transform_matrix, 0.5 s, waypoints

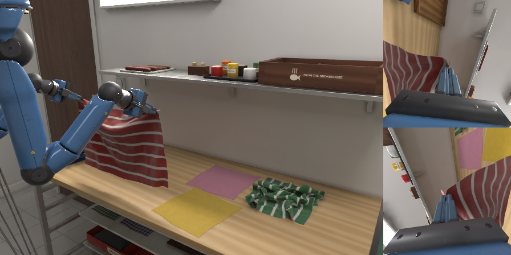R 502 -337 431, 89 0 -45, -45 5 -89, 2. L 524 127 430, 89 0 -45, 45 -5 89, 2. Base. Camera -386 -1086 724, 80 51 -30, 53 -84 -2
right matrix: -0.019 -0.452 0.892 0.502 -0.999 0.045 0.001 -0.337 -0.041 -0.891 -0.452 0.431; gripper: 0.002
left matrix: 0.025 0.454 0.891 0.524 0.999 -0.053 -0.001 0.127 0.047 0.890 -0.454 0.430; gripper: 0.002
base: 0.000 0.000 0.000

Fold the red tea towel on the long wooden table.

right matrix: -0.019 -0.451 0.893 0.502 -0.999 0.046 0.001 -0.338 -0.041 -0.892 -0.451 0.431; gripper: 0.001
left matrix: 0.025 0.453 0.891 0.524 0.999 -0.054 0.000 0.126 0.048 0.890 -0.454 0.430; gripper: 0.004
